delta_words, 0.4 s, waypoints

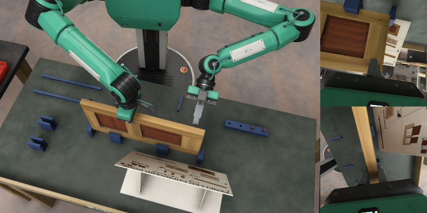R -107 991 484, 0 100 1, -28 2 -96, 22. L 123 1002 471, -24 48 -84, 96 1 -27, 0. Base. Camera 1244, -1 88 47, 100 1 0

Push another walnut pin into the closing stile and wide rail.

R right 3 down 5 away 7 tipnear 1 ccw 1 close 21 L left 3 up 6 near 19 tipnear 2 B500500500
